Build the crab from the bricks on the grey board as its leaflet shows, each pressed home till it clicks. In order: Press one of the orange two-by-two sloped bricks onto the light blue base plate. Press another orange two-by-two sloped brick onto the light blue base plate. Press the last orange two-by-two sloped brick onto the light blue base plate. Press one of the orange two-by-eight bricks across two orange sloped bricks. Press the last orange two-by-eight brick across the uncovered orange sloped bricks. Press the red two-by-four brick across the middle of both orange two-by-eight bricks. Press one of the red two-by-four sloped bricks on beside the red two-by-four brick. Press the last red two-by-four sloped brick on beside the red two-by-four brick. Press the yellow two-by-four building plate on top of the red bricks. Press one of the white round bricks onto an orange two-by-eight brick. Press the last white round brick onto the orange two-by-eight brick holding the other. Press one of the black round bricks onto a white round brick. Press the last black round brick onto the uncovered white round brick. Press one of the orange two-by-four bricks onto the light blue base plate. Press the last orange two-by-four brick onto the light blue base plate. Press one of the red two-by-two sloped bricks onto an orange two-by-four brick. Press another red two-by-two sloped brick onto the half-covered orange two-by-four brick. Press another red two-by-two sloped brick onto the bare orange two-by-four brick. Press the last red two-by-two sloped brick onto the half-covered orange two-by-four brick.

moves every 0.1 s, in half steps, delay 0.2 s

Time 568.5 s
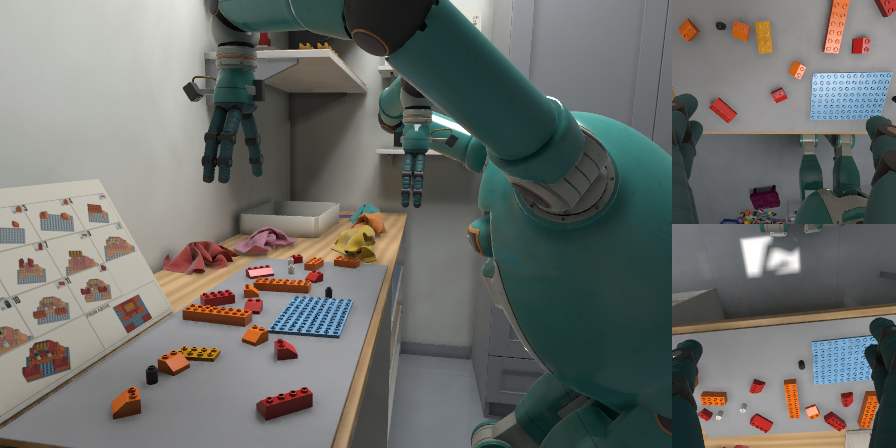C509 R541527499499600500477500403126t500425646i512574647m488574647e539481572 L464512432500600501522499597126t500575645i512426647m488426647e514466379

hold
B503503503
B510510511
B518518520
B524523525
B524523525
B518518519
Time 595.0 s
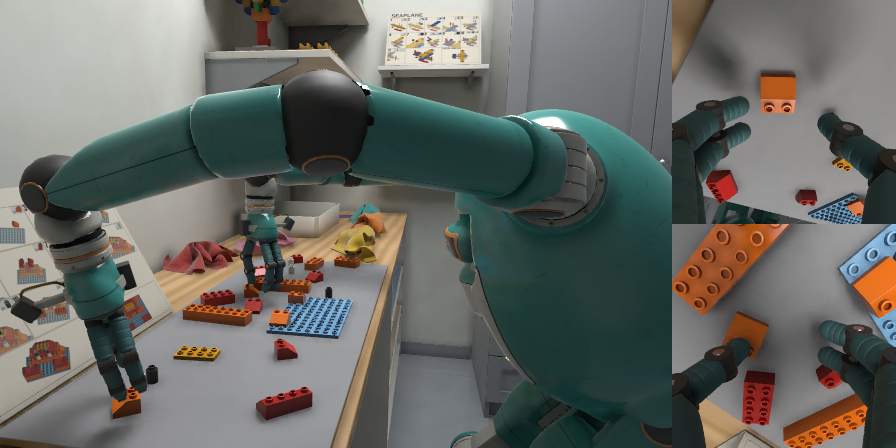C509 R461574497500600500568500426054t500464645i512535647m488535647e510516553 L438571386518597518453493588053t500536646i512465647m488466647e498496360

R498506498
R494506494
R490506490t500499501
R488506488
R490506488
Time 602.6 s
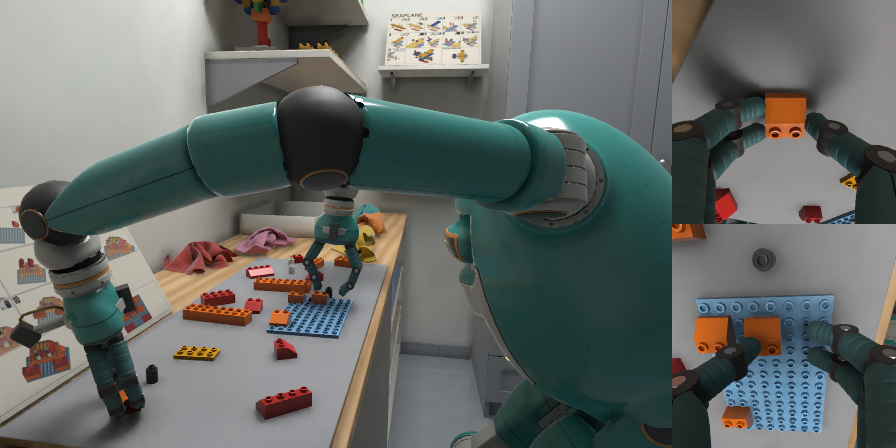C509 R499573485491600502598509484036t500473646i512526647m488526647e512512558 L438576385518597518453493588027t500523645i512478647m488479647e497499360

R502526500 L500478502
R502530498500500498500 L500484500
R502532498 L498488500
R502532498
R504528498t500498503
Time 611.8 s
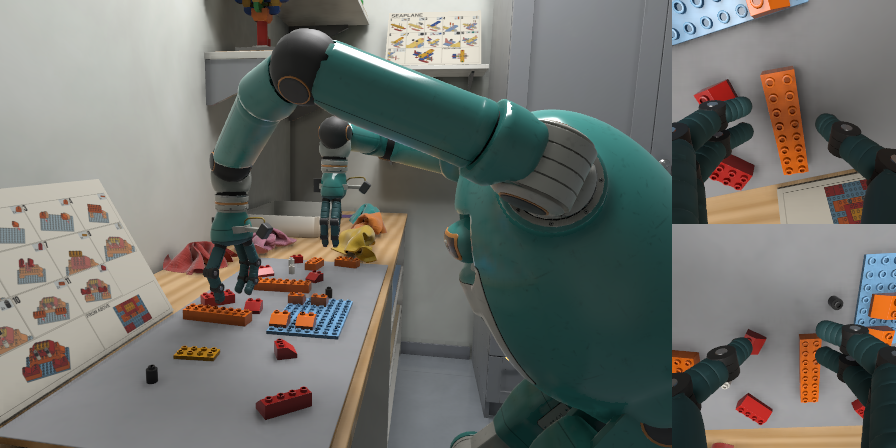C509 R499553519499600500484500401050t500466645i512533647m488533647e536499584 L450569462501600499466500406049t500534645i512467646m488468647e490480409

hold
hold
hold
R490508498502500500500 L498520500t500495500i500505500m500506500
R472518494 L498538500
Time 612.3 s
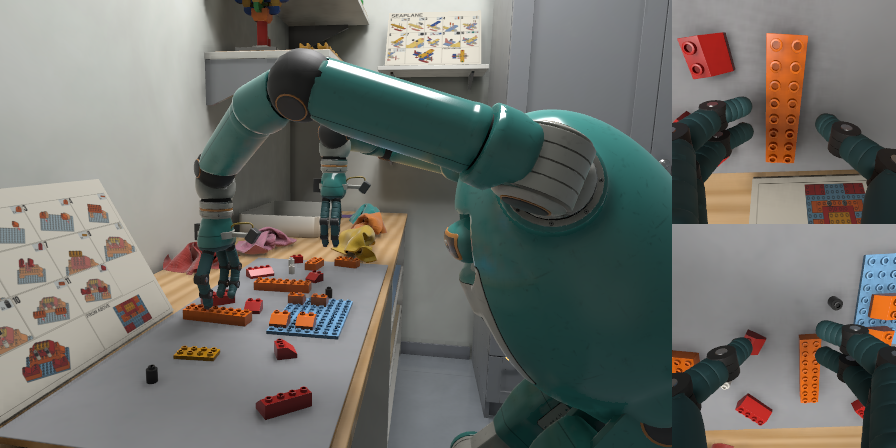C509 R499553519500600500484500401050t500466645i512533647m488533647e536499584 L447572463500600500475500403049t500534645i512467646m488468647e490482411

R438538488506500498500e454518466 L498540500t500495500i500505500
R410556482510500498500e434528446 L498526502t500495500i500505500m500506500
R396562480512500498500e430536436 L500514500t500495500i500505500m500506500
R400562480510498500500e438536436 Lt500495500i500505500m500506500
R428546486508498500500 Lt500495500i500505500m500506500
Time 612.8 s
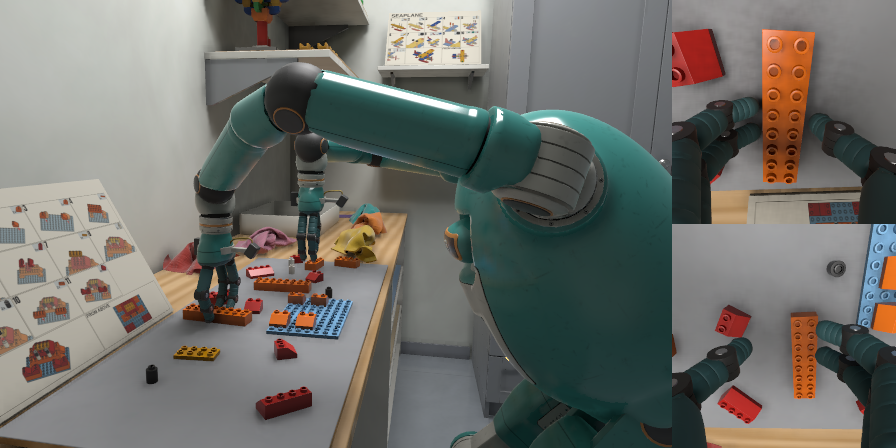C509 R481564516502600506484507402050t500466645i512533647m488533647e523506573 L446579463500600500475500403034t500527645i512474646m488476647e489486412

R458528492 L500500500t500495500i500505500m500506500
R482510498 Lt500501500i500505500m500501499
R496504500 L502500500502502500500t500496499i500502500m500504499
L508488502502508500500t500491497i500505498m500507497
L516474504500520500500t500485495i500507497m500510497
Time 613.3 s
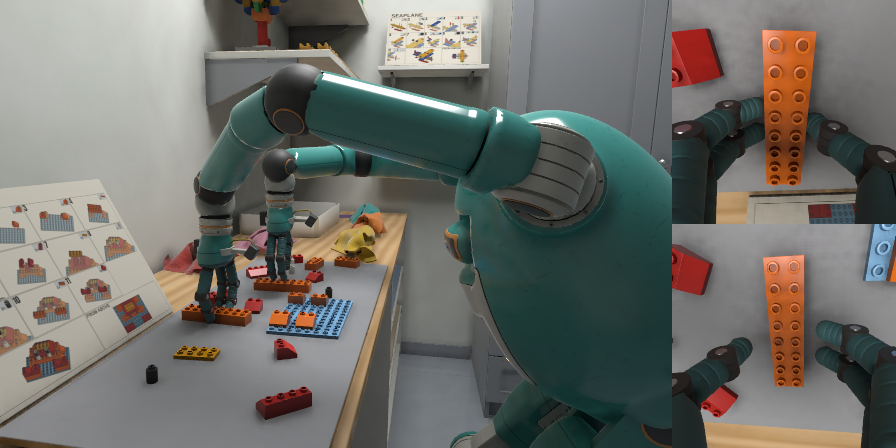C509 R471571514502599510485510402050t500466645i512533647m488533647e517510566 L447579463500600500474500403029t500525646i512479647m488479647e488486411

L536452508500546500500t500485495i500509497m500511497
R500500500 L556440512500572500500
L568452514500586500500m500512496
L570474516500590498500
L570492516500592498500
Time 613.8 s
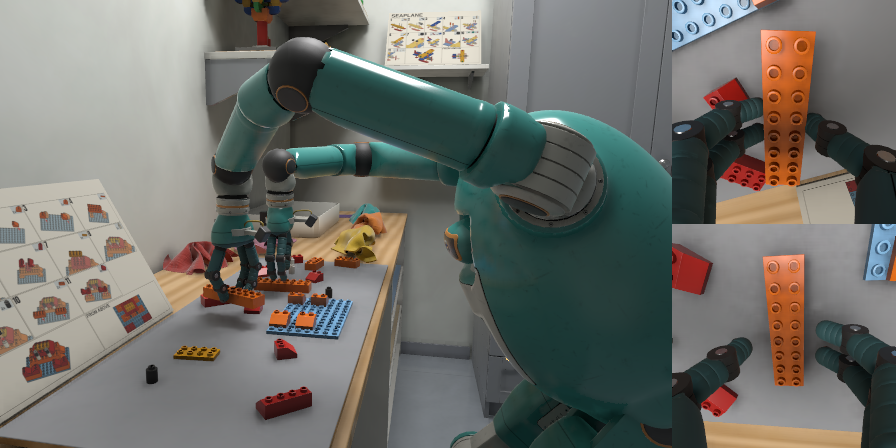C509 R471571514502599510485510402050t500466645i512533647m488533647e517510566 L460567466500600501425501433026t500523645i512479646m488479647e491477406

L572500516500592498500
L570504516500590498500e502494500
L564506516498582498500e500500504
L544508512500558498500e498504504
L524512504500532498500
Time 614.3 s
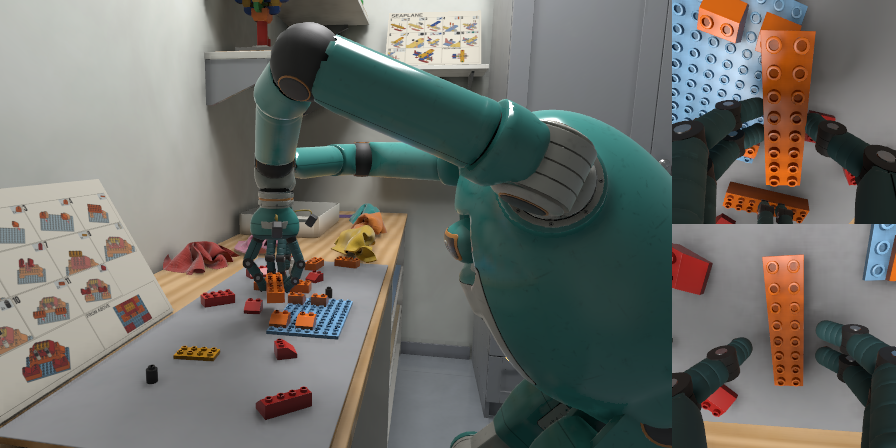C509 R471571514502599510485510402050t500466645i512533647m488533647e517509566 L476567470501600501400501502026t500523645i512479646m488480647e492476404

L510508502
L504504500500504500500
hold
hold
L500504500500502500500
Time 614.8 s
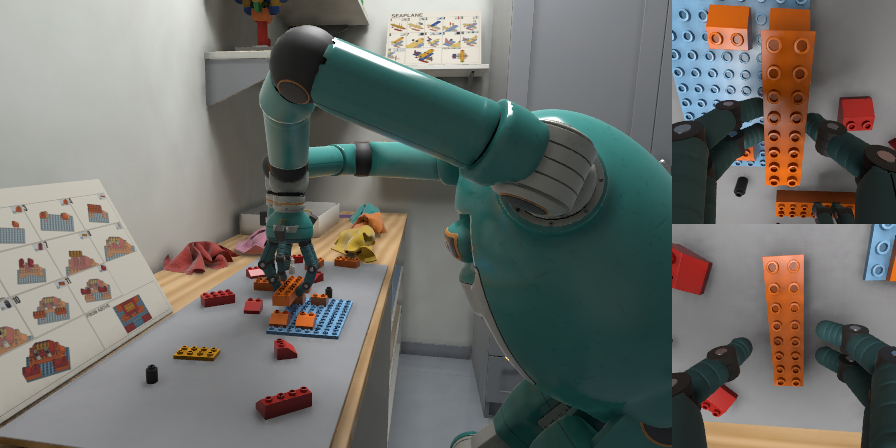C509 R471571514502599510485510402050t500466645i512533647m488533647e517509566 L480568470502600501401501517026t500523645i512479646m488480647e491476405

L500510500502504502500
L500512500
L498512500
L500512500
L500512500
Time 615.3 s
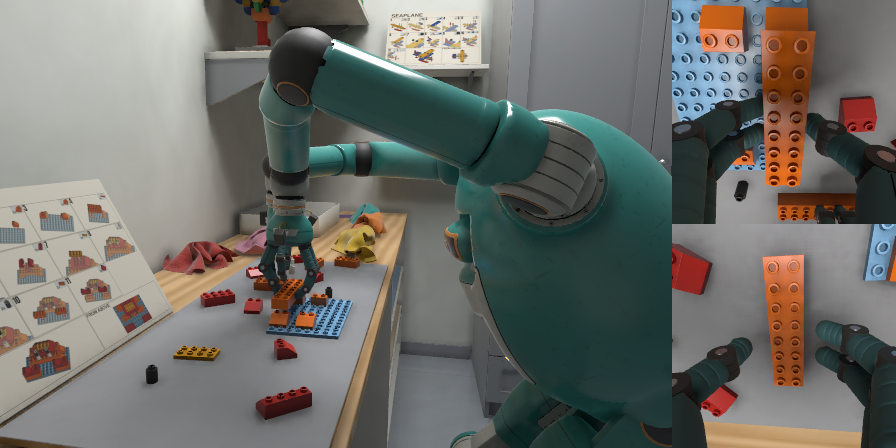C509 R471571514502599510485510402050t500466645i512533647m488533647e517509566 L480571471501600502402500519026t500523645i512479646m488480647e491477405

L500508500
hold
hold
L500514500500502498500t500479492i500516495m500517494
L500524500498502496500t500471486i500523491m500524490
L500530500498500494500t500470486
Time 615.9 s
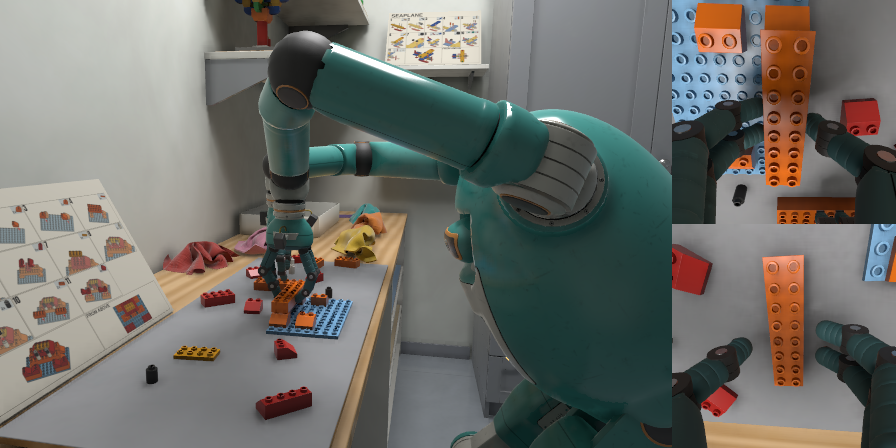C509 R471571514502599510485510402050t500466645i512533647m488533647e517509566 L480572471501600502402501519026t500522645i512479646m488480647e490478405

L500530500498500494500m500525490
L500530498
L502528498
L502516498500500500500
L502504498500500504500
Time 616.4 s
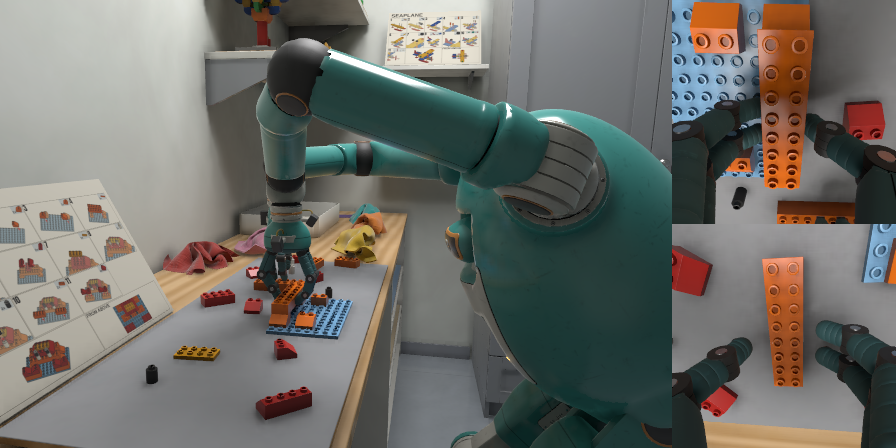C509 R471571514502599510485510402050t500466645i512533647m488533647e517509566 L479573471504600502402503519025t500521644i512479646m488479646e490480405

L502502498
hold
hold
hold
R500518500t500504500i500495500m500495500 L502502500t500478490i500517494m500519493
R500536500t500505500 L502500500t500492497i500506498m500507498
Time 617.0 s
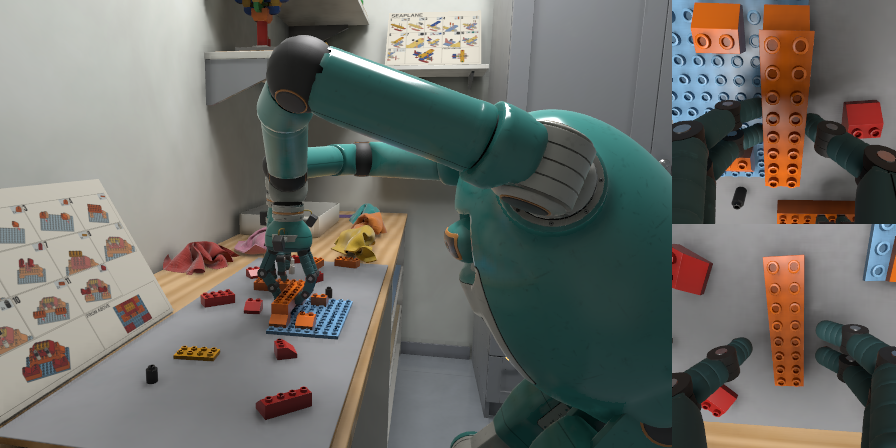C509 R471571514502599510485510402050t500466645i512533647m488533647e517509566 L479573471502600502402501519025t500521644i512479646m488480646e490479405

R500538500t500505500i500495500m500495500 L500498500t500501500i500499500m500499500
R500526502t500505500i500494500m500494500 L500494500t500502500i500498500m500498500
R500514502t500505500i500494500m500494500 L500488500t500503500i500497500m500497500
R500506500t500505500i500494500m500494500 L500482500t500503500i500496500m500496500
Rt500505500i500494500m500494500 L500478498500502500500t500513500i500488500m500487500
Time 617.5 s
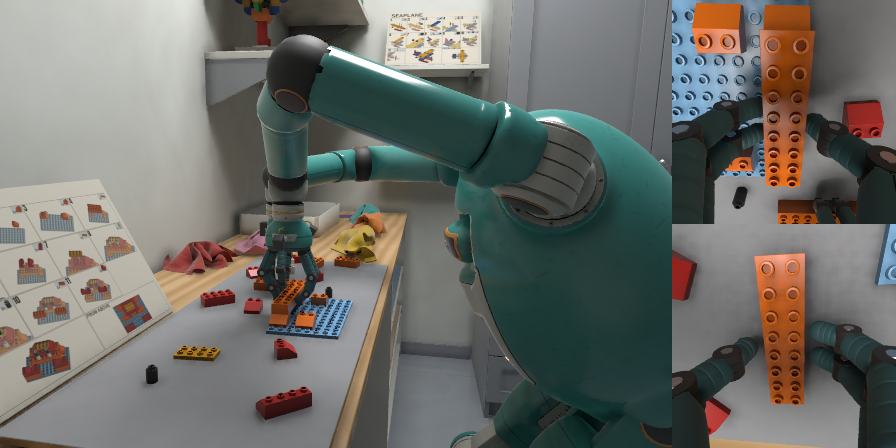C509 R471578515502599510485510402036t500473645i512525647m488525647e517513566 L480571470502600502402501519031t500525645i512476646m488477647e490479405

Rt500505500i500494500m500494500 L502472488500508500500t500520500i500481500m500480500
Rt500501500i500499500m500499500 L504460458500534500500t500524501i500476500m500476500
R502498498t500506498i500496498m500496498 L506452424500564500500
R506488488502488500500t500511496i500492497m500492497 L508466394498588502500t500509500e522484392
R514472470502470500500t500514495i500489496m500490496 L510488378498600502500i500496500e528498382
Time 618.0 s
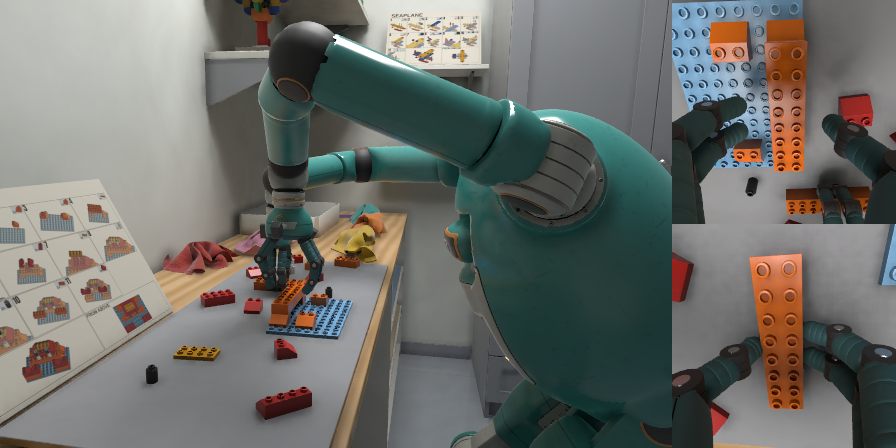C509 R471578514502599510485510402030t500475646i512522647m488522647e517513566 L480564465502600502407501536073t500546646i512456647m488456647e493474394

R526448440500442500500i500490497m500490497 L512500372498606500500e534512376
R540430414500414500500i500489497 L512502370500608498500e544522374
R546432402500402500500m500490497 L510500374500606500500e556520380
R546448402502400500500 L512502376500604500500e566522388
R544470406502404500500 L510502382500602500500e572524400
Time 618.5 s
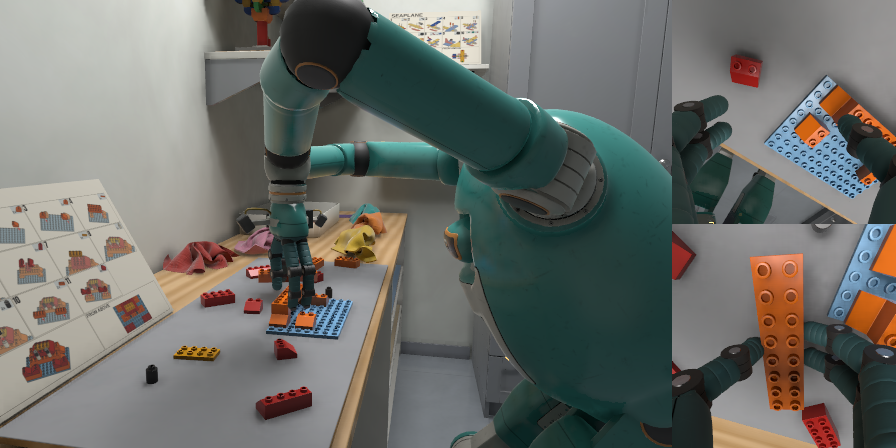C509 R478565497496599510543511410027t500477645i512521647m488521646e512507559 L483561428501600502483498598085t500552645i512449647m488450647e503477361

R542488408500408500500 L510504384500598500500e576528412
R538506418500416500500 L510516388500594498500e576528422
R534520428500426500500 L508536390500594498500e574532432
R526530444500442500500 L506546402500584500500e564524450
R514530470500468500500 L506540430500560500500e542514472
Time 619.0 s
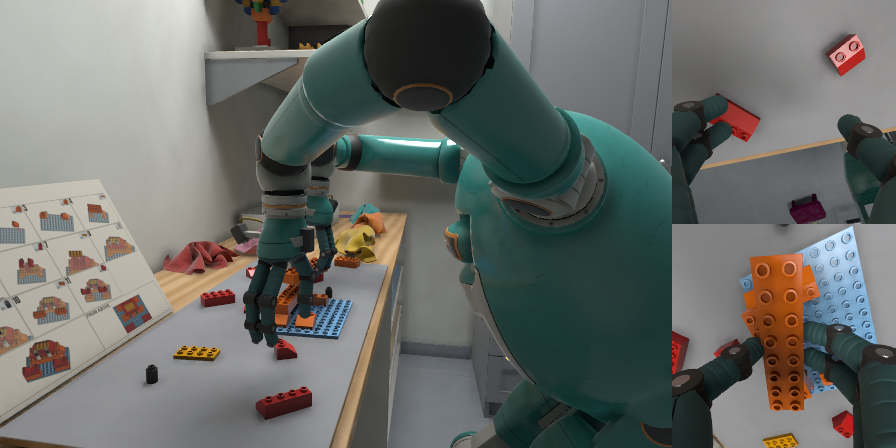C509 R488562475490599505592512464027t500477645i512521647m488521646e506506544 L485563400502600502559497581085t500552645i512449647m488450647e524485337

R504522492 L504524464500534500500e520512486
R500512500 L500512486498516500500e506506494
hold
L498500502500500500500
L500500500
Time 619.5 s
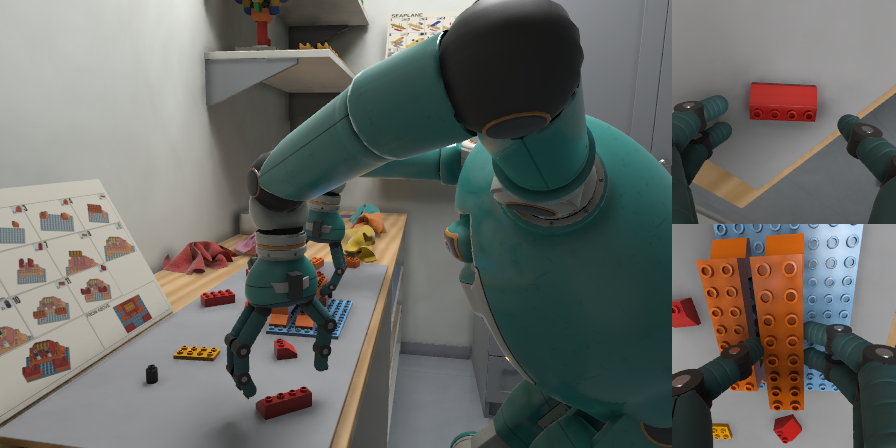C509 R490567469489599503598512484027t500477645i512521647m488521646e505509541 L486570387502600501586498551085t500552645i512449647m488450647e530487333

hold
R500502500500500498500
R500508500500500496500
R500514500502502496500
R500518500
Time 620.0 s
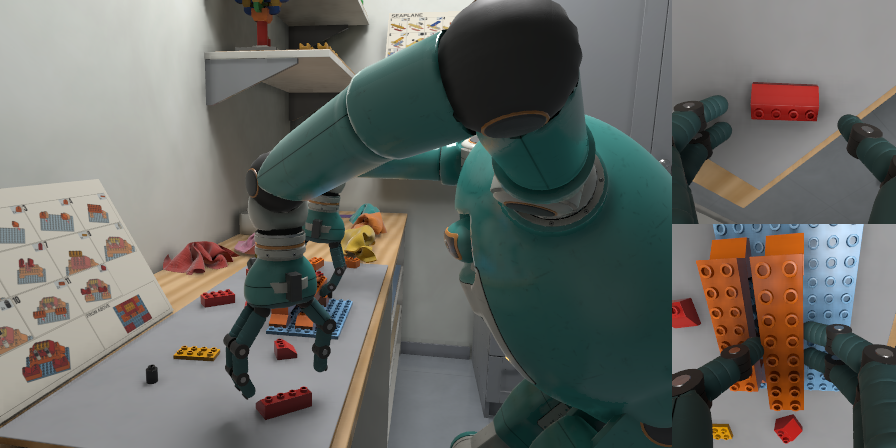C509 R490568469490599503598510483027t500477645i512521647m488521646e505509541 L486570387502600501585497552085t500552645i512449647m488450647e530487333

R500518500
R500516500500500498500
R500512500
hold
hold
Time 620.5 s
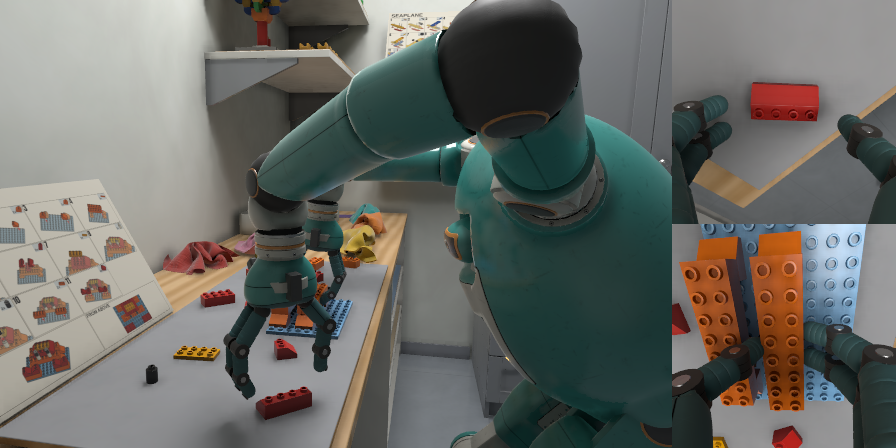C509 R490571469492600504598509483027t500477645i512521647m488521646e505511541 L486570387502600501585497552085t500552645i512449647m488450647e530487333

R500504500t500510497i500491497m500492498
R502502500t500504499i500497499m500497499
R502500500t500499500i500501500m500501500
R502496500t500498500i500502500m500502500
R502488500t500497500i500503500m500503500
R502478500498500502500i500503500m500503500
R502476500
R504480500i500503500m500502500
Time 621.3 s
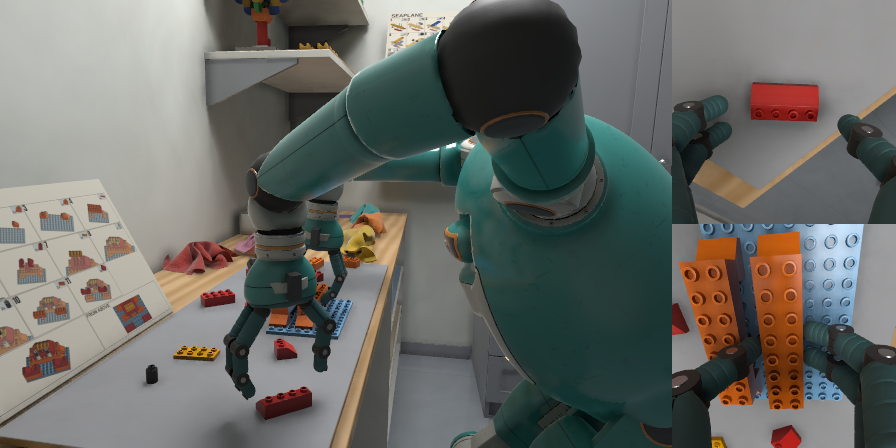C509 R491569469491600504598509483033t500474645i512524647m488524646e505510541 L486570387502600501585497552085t500552645i512449647m488450647e530487333

R514488498498498500500i500502500
R526496496m500501500
R528504496
R522508498
R510514500
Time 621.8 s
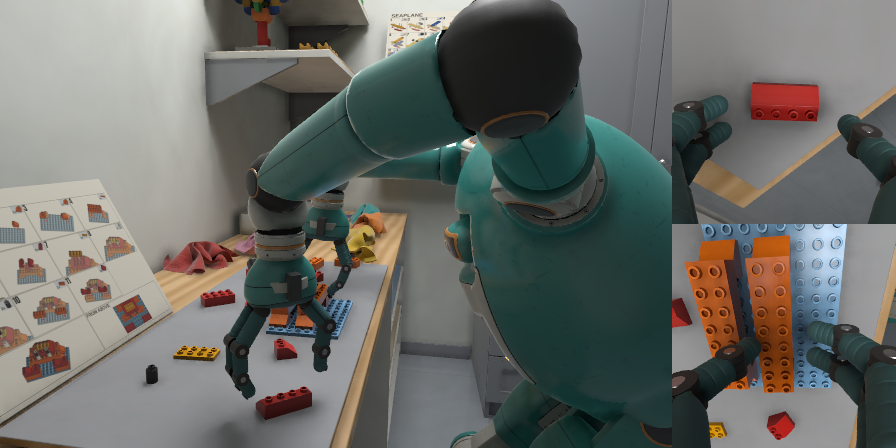C509 R495566469491600502598509483036t500473645i512526647m488526647e505509542 L486570387502600501585497552085t500552645i512449647m488450647e530487333

R504518500
R502524500
R502530500
R502534500t500502501
R504538500
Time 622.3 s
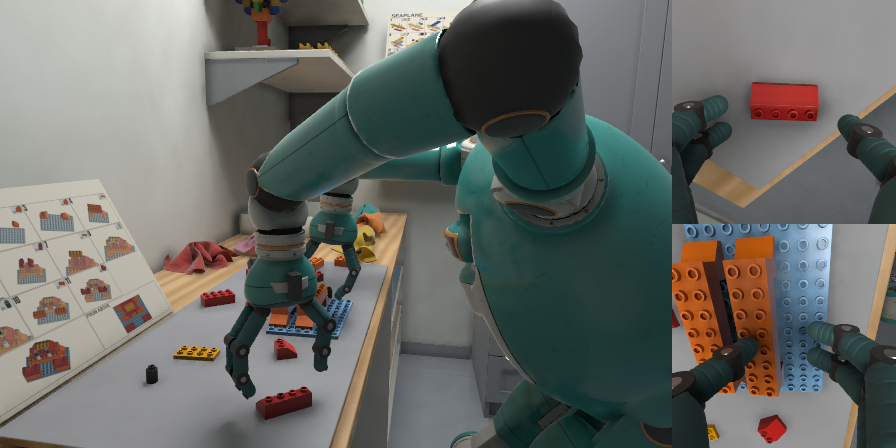C509 R496568469489599502598511483037t500472644i512526647m488526647e505510542 L487570387502600501585497552085t500552645i512449647m488450647e530487333

R504538500
R504534500t500500503
R504514500e500502502
R504494500
R502492500t500501502
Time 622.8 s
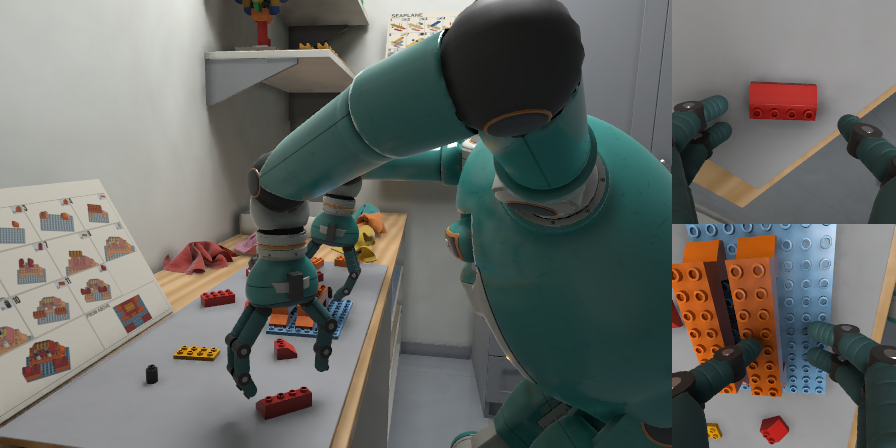C509 R496568469486599503598514483037t500473644i512526647m488526647e505510541 L487570387502600501585497552085t500552645i512449647m488450647e530487333

hold
Rt500500499
hold
R498498500t500498499i500502500m500502500
R498492500t500493499i500507500m500507500
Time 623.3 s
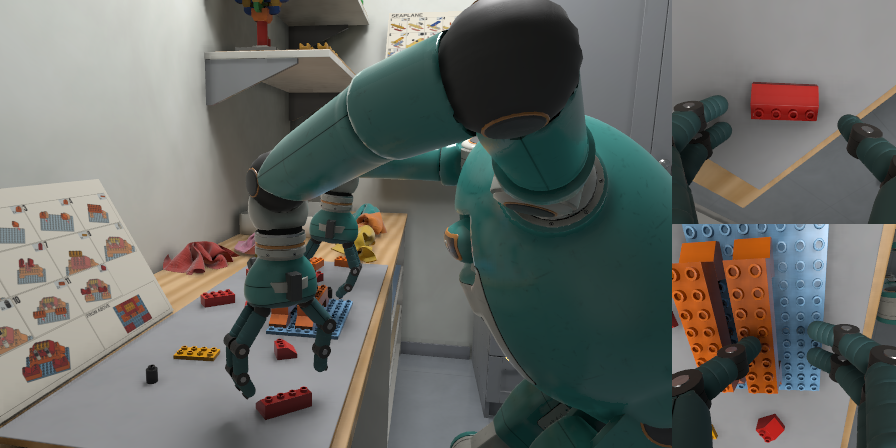C509 R497567468491600502598510483036t500473646i512526647m488526647e505509542 L486570387502600501585497552085t500552645i512449647m488450647e530487332

R490484504500504500500i500506500
R462480512498516498500
R430484522498530496500t500498500
R394492534498546496500
R370496542498556494500
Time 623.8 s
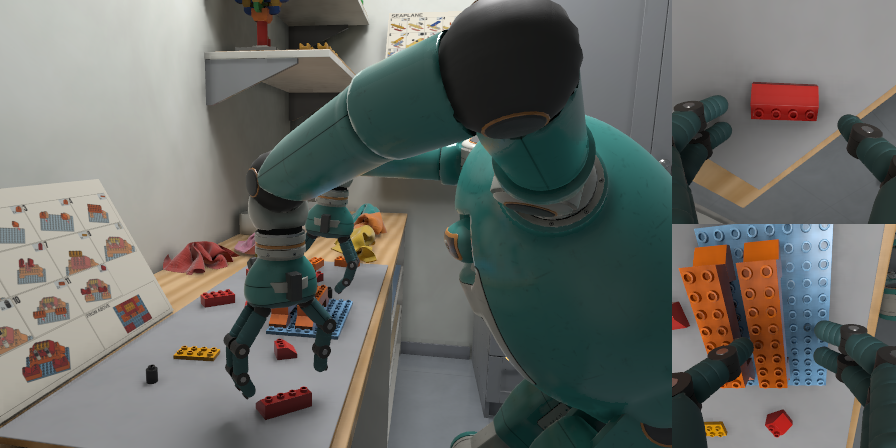C509 R491564470492600502597508475049t500466645i512532647m488532647e505507543 L486570387502600502585497552085t500552645i512449647m488450647e530487333

R362500548496562494500e496498488
R362504548496562496500
R372518544496556498500
R386534536496550498500
R412538528498538500500
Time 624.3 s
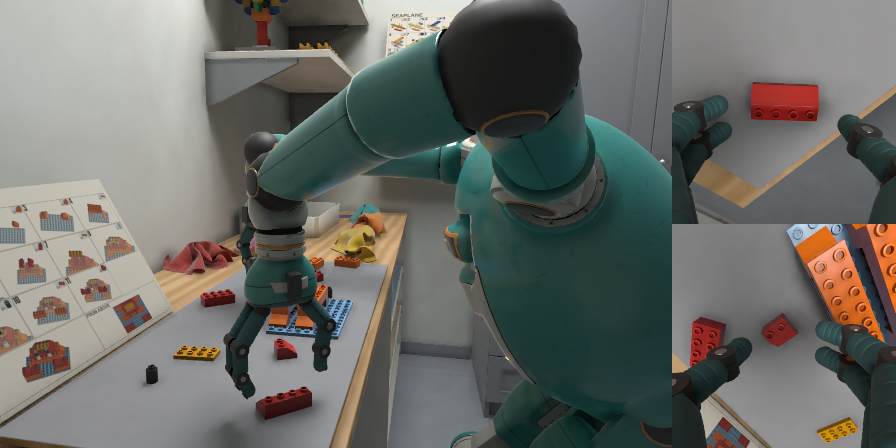C509 R454564484499600501568501427050t500466645i512532647m488533647e504509539 L486570387502600501585497552085t500552645i512449647m488450647e530487333

R444534516498524500500
R472522508500512502500
R490510502500504502500
hold
hold
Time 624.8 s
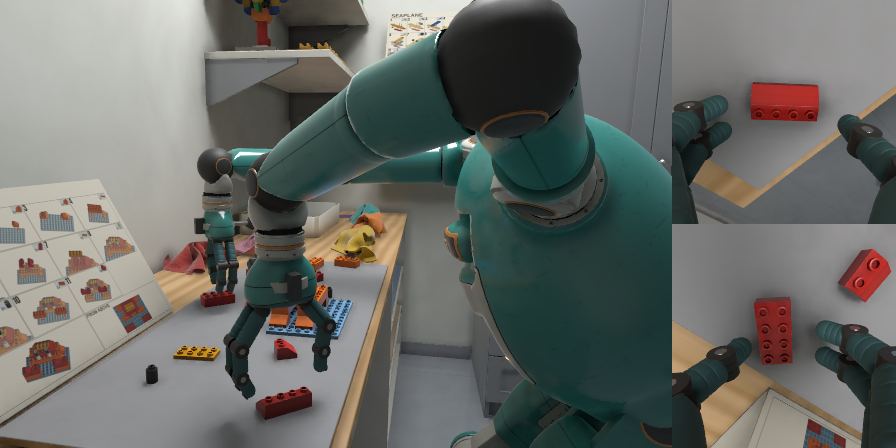C509 R441571489500600500551500414050t500466645i512532647m488533647e502512530 L486570387502600501585497552085t500552645i512449647m488450647e530487333

R496506504t500501500i500498500m500498500
R494514510t500505500i500495500m500495500
R496526508
R498530504t500505500i500495500m500495500
R500524500t500505500i500495500m500495500
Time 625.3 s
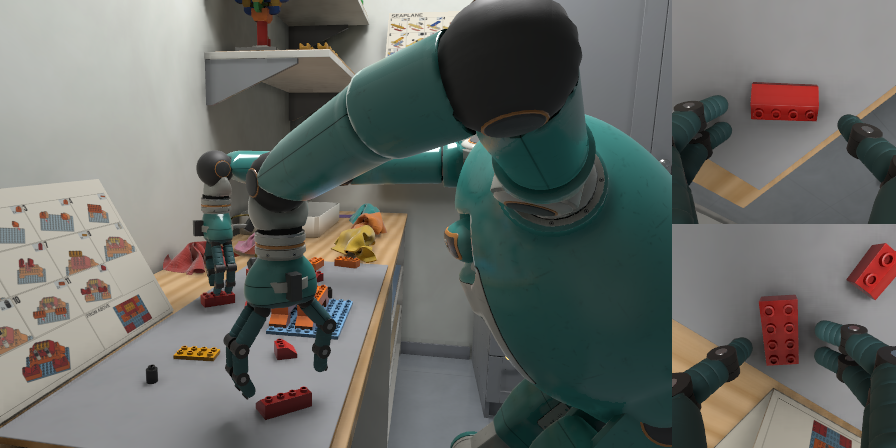C509 R440573490500600500551500414045t500468645i512530647m488530647e502514531 L486570387502600501585497552085t500552645i512449647m488450647e530487333

R500514500t500505500i500495500m500495500
Rt500505500i500495500m500495500
Rt500505500i500495500m500495500
Rt500505500i500495500m500495500
R502498500t500501500i500499500m500499500
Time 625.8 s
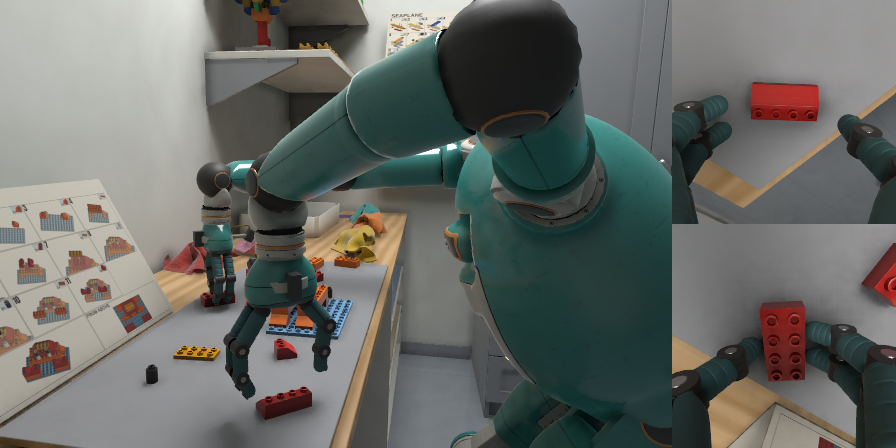C509 R440578490500600500552500414031t500475645i512523647m488523647e502516530 L486570387502600501585497552085t500552645i512449647m488450647e530487333

R512486496500504500500t500505499i500496499m500496499
R528472488500512500500t500510496i500492497m500493497e502480524
R560448472500530500500t500514495i500489496m500490497e506468540
R594432460500546500500e508464546
R614434452500554498500i500489497m500490497
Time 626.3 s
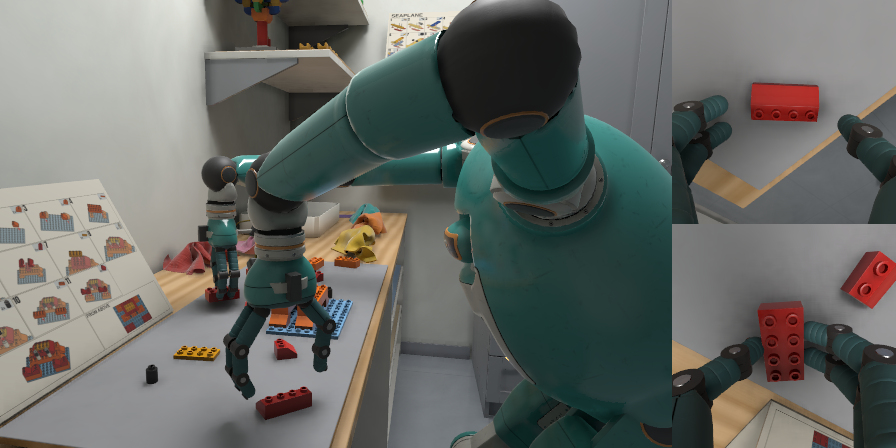C509 R446572487500600500542500409027t500477645i512521647m488521646e503512536 L486570387502600501585497552085t500552645i512449647m488450647e530487333

R620450450500556498500
R618476450500556498500
R608496454500552496500
R576510468500538496500e498502496
R542512480500522498500
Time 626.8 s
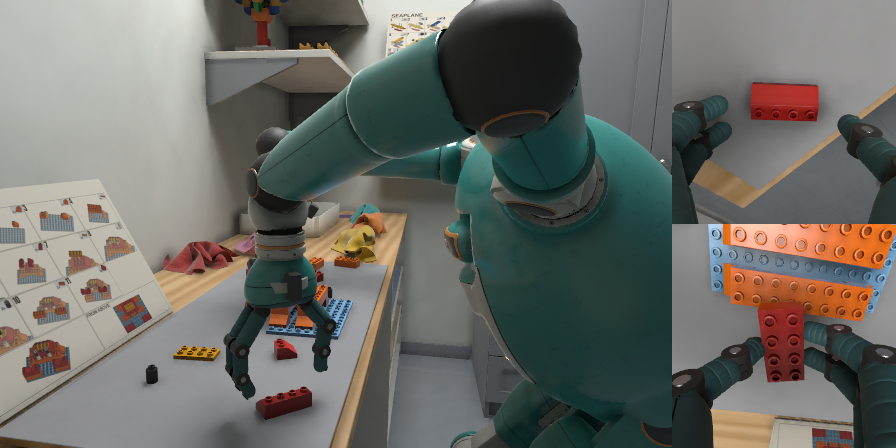C509 R476561474499600500494500400027t500477645i512521647m488521646e505508542 L486570387502600502585497552085t500552645i512449647m488450647e530487333

R518508492500510498500
hold
hold
hold
R500504498498500500500
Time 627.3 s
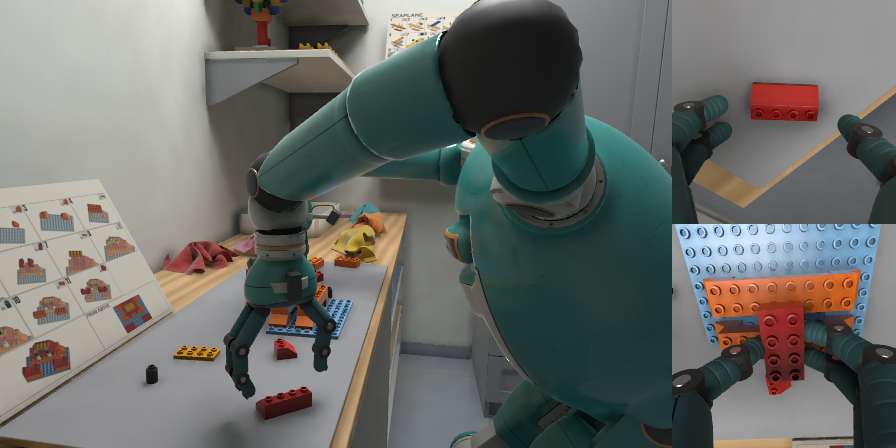C509 R482563471500600500483500401027t500477645i512521647m488521646e505508542 L486570387502600501585497552085t500552645i512449647m488450647e530487332

R502510500498502502500
R502514500
R500514500
R500512500
R500510500
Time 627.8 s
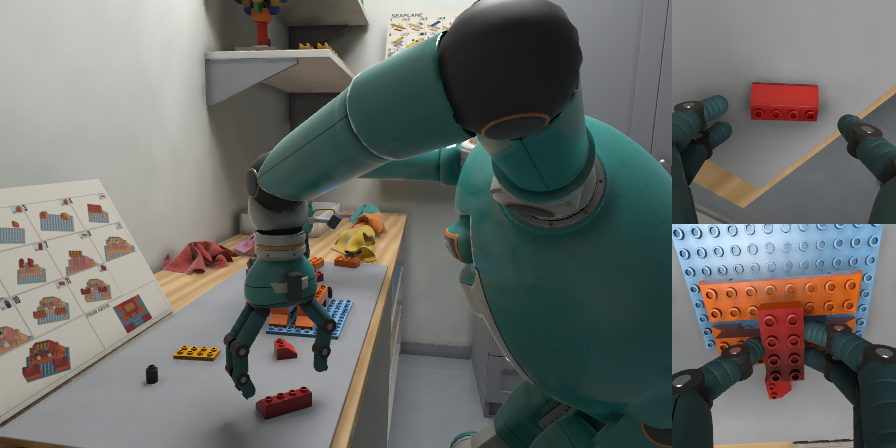C509 R482566471499600499482499402027t500477645i512521647m488521646e505510542 L486570387502600501585497552085t500552645i512449647m488450647e530487332

R500508500
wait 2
R500518500498502500500t500521492i500483494m500484495
R500528502496502500500t500529486i500477490m500477491
R500534502494500500500t500530486i500477491
R500538502494500500500
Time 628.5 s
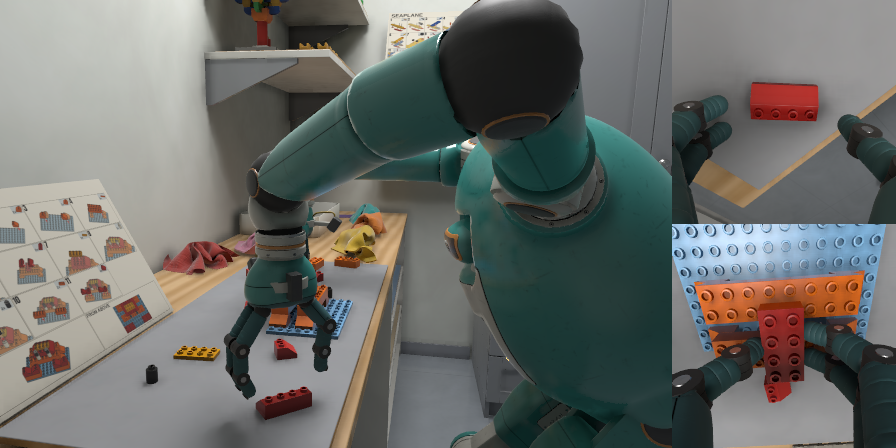C509 R482567471498600498482498402026t500478645i512520646m488521646e505511543 L487570387502600501585497552085t500552645i512449647m488450647e530487333

R500540500i500476491
R500536500t500528487
R498522498502500496500
R498508498504500496500
R500504498
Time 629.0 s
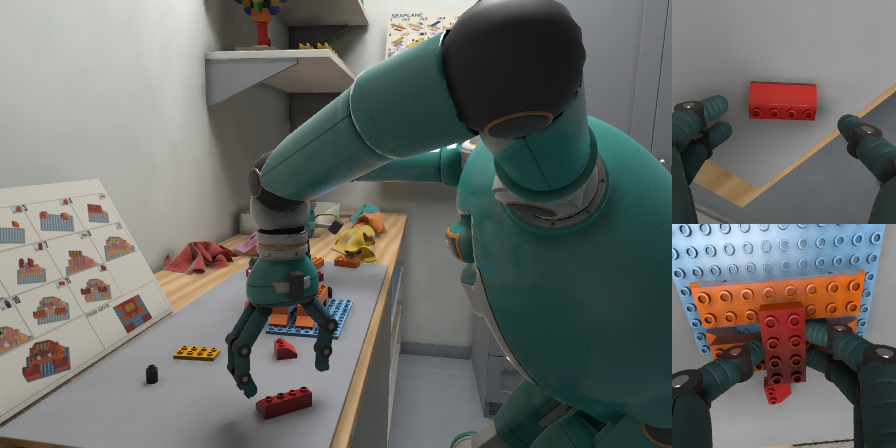C509 R482567471497600497482496402025t500479643i512521646m488521646e505512544 L487570387502600501585497552085t500552645i512449647m488450647e530488333

R500504500
hold
hold
R500504500502500500500t500522491i500482494m500482494
R500502500t500508498i500494499m500494499
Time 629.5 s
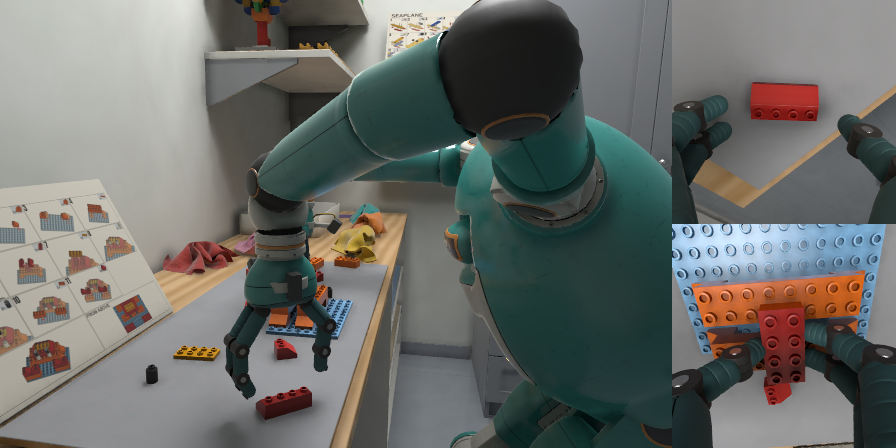C509 R482567471498600497482497402025t500479644i512521646m488521646e505511543 L486570387502600501585497552085t500552645i512449647m488450647e530487332

R500500500t500499500i500501500m500501500
R500496500t500498500i500502500m500502500
R500490500t500497500i500503500m500503500
R500484500t500497500i500504500m500504500
R494478494t500494500i500507500m500506500
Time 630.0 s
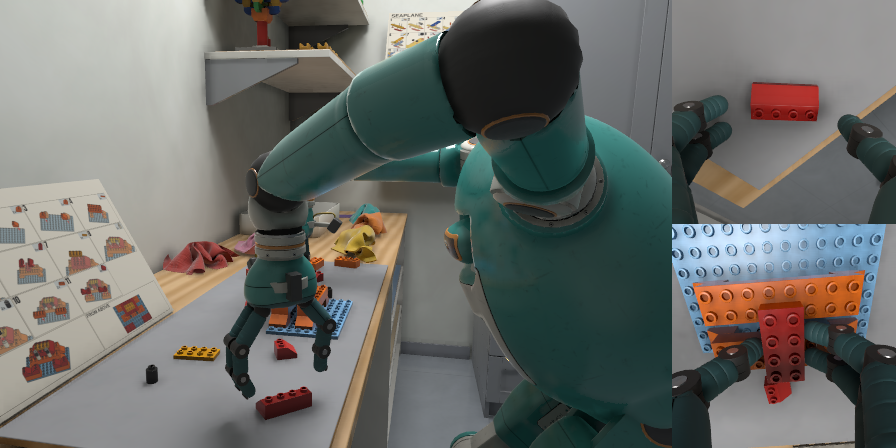C509 R482566471498600498482498402032t500475644i512523647m488524646e505511543 L486570387502600501585497552085t500552645i512449647m488450647e530487332

R488474486502500498500t500495501
R480482474i500504500
R476494466502500500500
R480502472502500500500
R488504484
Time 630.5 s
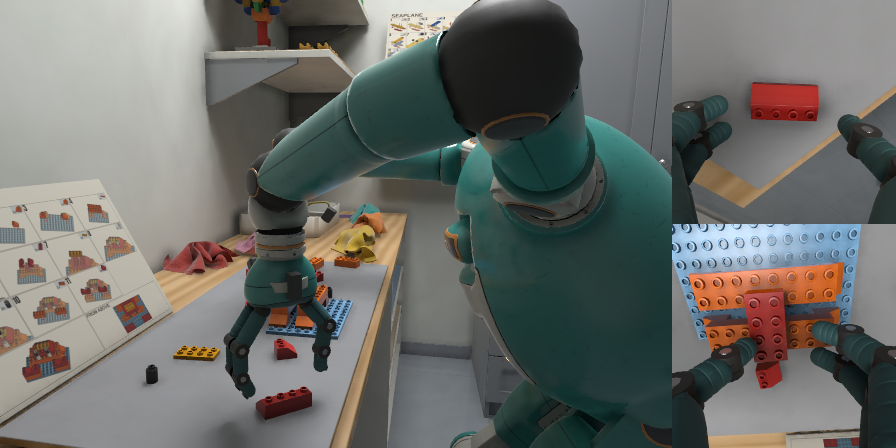C509 R478562466499600500482499402043t500470645i512530647m488529646e503508536 L486570387502600501585497552085t500552645i512449647m488450647e530487332

R496510496
R498514498
R500520500
R500526500t500499500e500506500
R500532502
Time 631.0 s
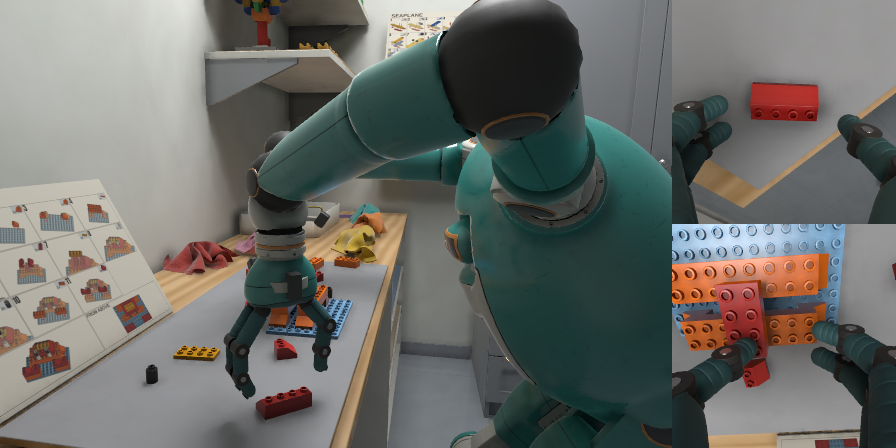C509 R477564464499600500482500402042t500470645i512530647m488529646e503509534 L487570387502600501585497552085t500552645i512449647m488450647e530487333

R500536500t500498501
R500536500t500498502
R500530500t500498503
R500508502
R502488502t500498504
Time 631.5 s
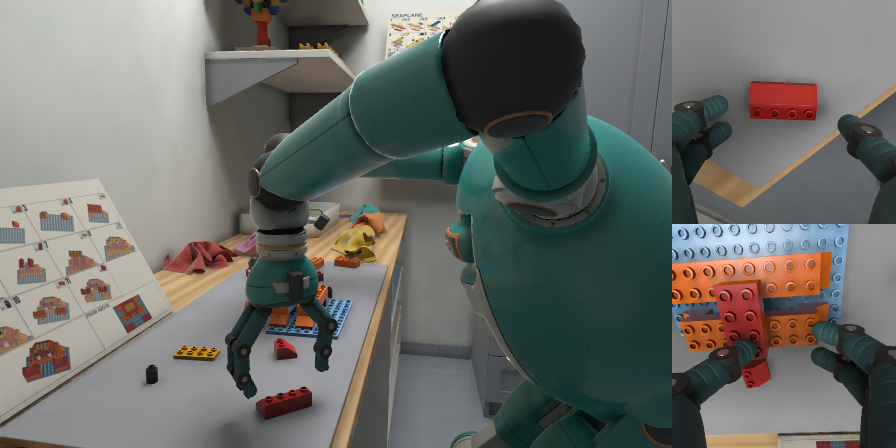C509 R477564464499600502482502402043t500470643i512530647m488529646e502508532 L487570387502600501585497552085t500552645i512449647m488450647e530487333

R502484502
hold
Rt500500499
Rt500501498
R498498502500500500500t500499498i500503500m500503500 L500504500t500493500i500504500m500504500
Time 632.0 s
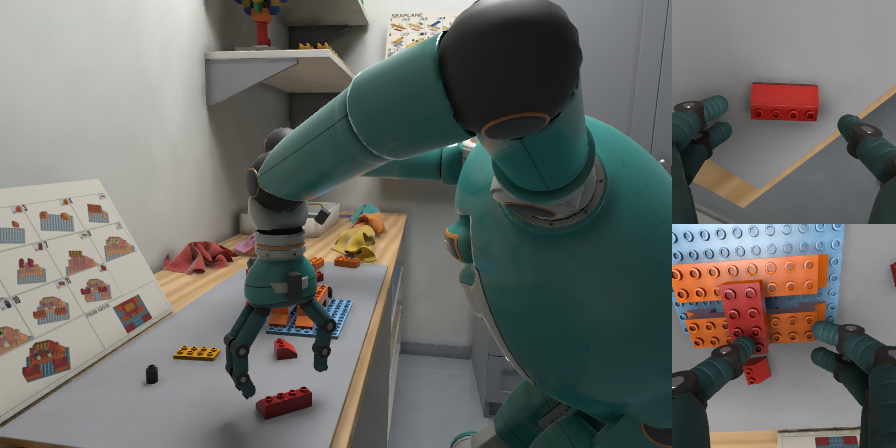C509 R477562464499600500482500402045t500468647i512530647m488529646e503508534 L486570387502600501585497552085t500552645i512449647m488450647e530487332

R494492514500504500500t500490499i500511500m500511500 L502522502i500505500m500505500
R490484532500508500500t500481500i500519500m500519500 L502540504i500505500
R478482570502520500500t500482500i500518500m500519500 L502540504t500498500i500505500m500505500
R466484606502532500500 L500528502i500505500m500505500
R460490630500538498500m500506500e534490592 L500516502i500505500m500505500
